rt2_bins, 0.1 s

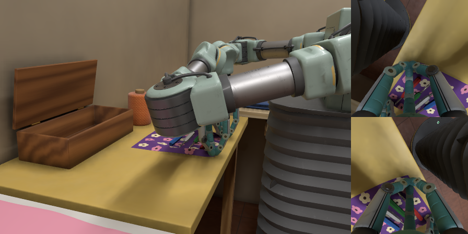R 354 -112 17, -12 0 -99, -49 87 6, 0, tips 0 -6 148, 6 3 149, -9 6 148. L 354 56 17, -13 0 -99, 50 86 -7, 0, tips 0 8 148, 3 -2 148, -7 -5 148. Base. Camera 193 874 316, 31 -92 -25, -95 -32 3

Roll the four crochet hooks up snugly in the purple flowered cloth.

0 127 128 131 128 132 127 245 128 128 128 128 128 128 128 128 128 127 128 131 129 132 127 242 128 128 128 128 128 128 128 128 128 128 128 128
